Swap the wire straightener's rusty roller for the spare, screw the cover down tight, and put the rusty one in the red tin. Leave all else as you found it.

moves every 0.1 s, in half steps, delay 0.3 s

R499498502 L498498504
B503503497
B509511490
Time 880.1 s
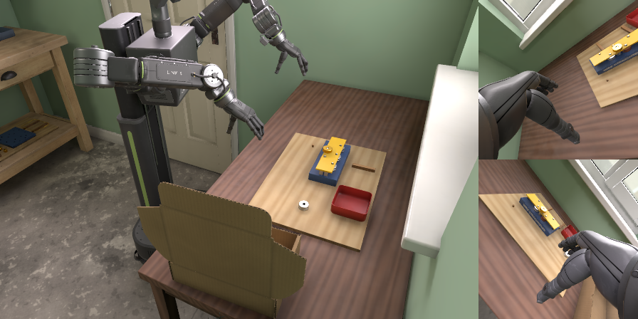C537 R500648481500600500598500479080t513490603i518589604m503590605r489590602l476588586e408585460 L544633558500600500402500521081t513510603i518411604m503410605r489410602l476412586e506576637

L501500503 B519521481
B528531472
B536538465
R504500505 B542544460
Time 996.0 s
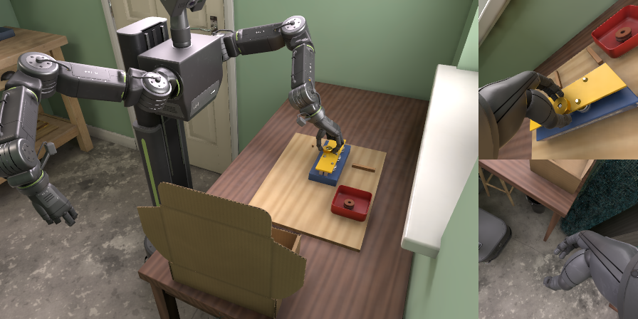C537 R384657411468585542573550455043t513511604i520567605m505567605r492534556l482533550e366593472 L569674494500600500404500527031t513483605i520439606m505439605r492467556l482468550e548603572

Lt502477493i498512496m499510496r500500497l500500498
L496498503500508500500t503468489i498516494m499514494
L498498504499546502500l501500498e508494531
L498498504499582502500t504470489i497517495m500515494r500500498l501500498
L500498504500576500500r500500498
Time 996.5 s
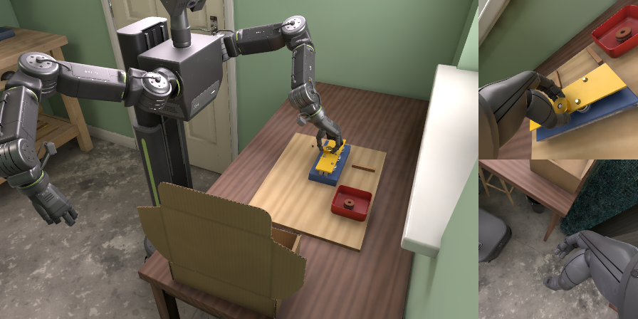C537 R384657411468585542573550455043t513511604i520567605m505567605r492534556l482533550e366593472 L569675494500600500404500528024t512480604i521444606m505443605r492467554l482467549e548603572

L499498502498544499500i497517494r500500498l500500498
Lt496471488r500500498l500500498
hold
Lt493471488m501512495r500500498l500500498
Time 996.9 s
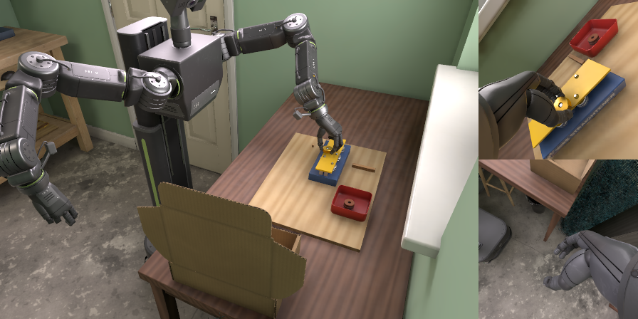C537 R384657411468585542573550454043t513511604i520567605m505567605r492534556l482533550e366593472 L569674495500600500420500560022t519479604i520443606m504445605r492467552l483467547e550603579

Lt494478493i498513496m500509497
Lt497492498i499505499m500503499r500499500l501500500
Lt500501500i500499500m500499500r500500501l500500501
Lt500501500
Lt500502500i500498500m501499500
Lt501502500i500498500m500499500
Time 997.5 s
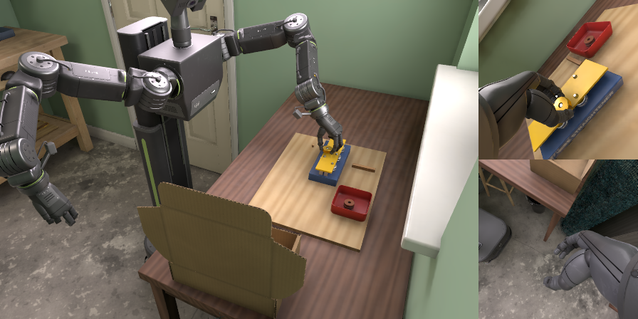C537 R384657411468585542573550455043t513511604i520567605m505567605r492534556l482533550e366593472 L569674494500600500422500562024t520480604i520443606m503444605r492467550l483467544e551603580

Lt499505500i500494500m500495500r500500501l500500501
Lt496506500i500493499m501491499r500500503l500500502
Lt495505500l500500503
Lt495502500m501497500r500499503l500500503
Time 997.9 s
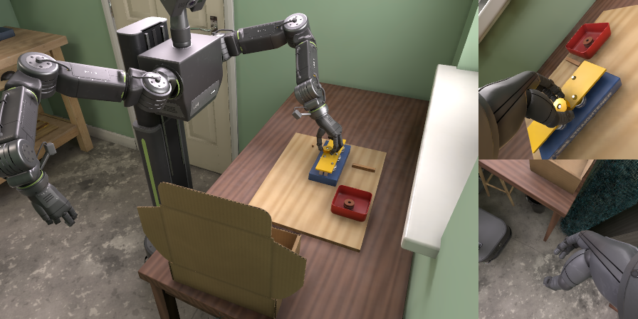C537 R384657411468585542573550455043t513511604i520567605m505567605r492534556l482533550e366593472 L569674494500600500422500563028t520482604i520441606m504442605r492467550l482467545e551603580

L500494504t497502500i500498500m501499500r500499502
L498472504t498507500i500493500m500494500
L495442506t499512500i500488500m500488500r500500501l500500501
L480412512t499513500i500487500m500487500
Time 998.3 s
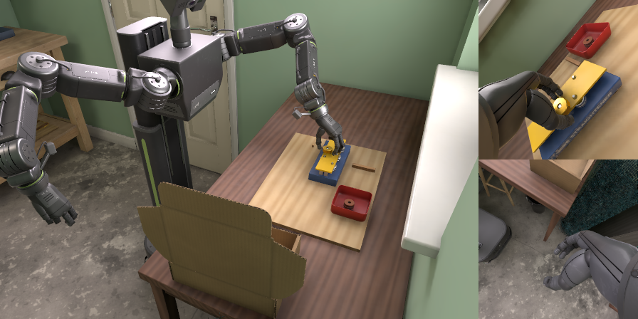C537 R384657411468585542573550454043t513511604i520567605m505567605r492534556l482533550e366593472 L569674494500600500422500563041t515487604i520434605m505433605r492467553l482467548e551603580

L463394519e483436527
L447388524m500496500e479430532
L439390529e476432533
L437410530502500501500e477444531
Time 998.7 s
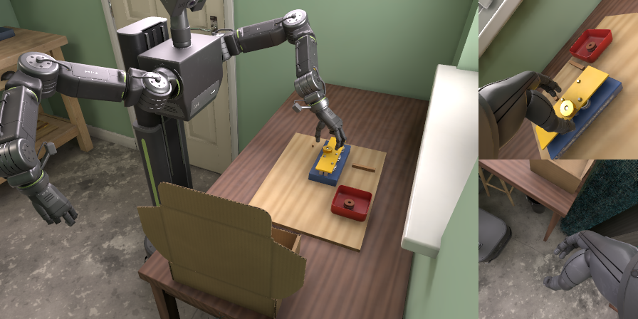C537 R384657411468585542573550455043t513511604i520567605m505567605r492534556l482533550e366593472 L568667495500600500422500563062t513498605i520423605m505423605r492466555l482467550e550599582

L441432530
L458462521
L477482513
L493496505
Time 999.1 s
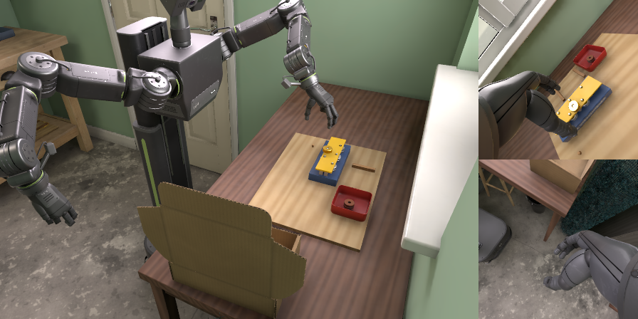C537 R384657411468585542573550455043t513511604i520567605m505567605r492534556l482533550e366593472 L557647500500600499422501563070t513502604i520419605m505419605r492466555l482467550e545586590

hold
hold
hold
hold
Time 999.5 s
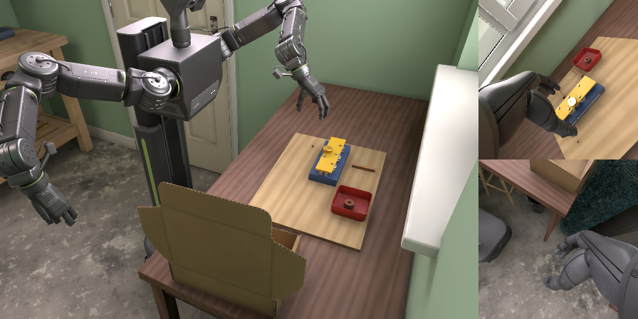C537 R384657411468585542573550455043t513511604i520567605m505567605r492534556l482533550e366593472 L553643501500600500422500563070t513502604i520419605m505419605r492466555l482467550e545585591

hold
hold
hold
hold
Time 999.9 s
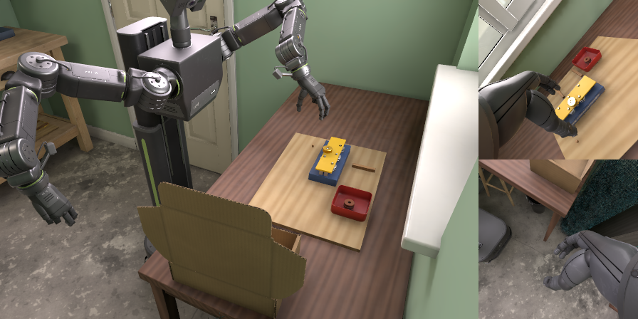C537 R384657411468585542573550455043t513511604i520567605m505567605r492534556l482533550e366593472 L553644501500600500422500563070t513502604i520419605m505419605r492466555l482467550e545585591

hold
hold
hold
hold
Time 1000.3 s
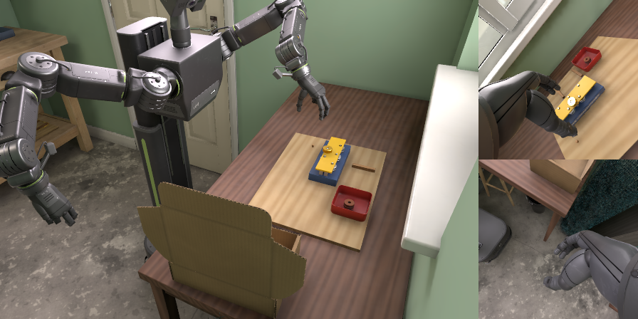C537 R384657411468585542573550455043t513511604i520567605m505567605r492534556l482533550e366593472 L553644501500600500422500563070t513502604i520419605m505419605r492466555l482467550e545585591

done
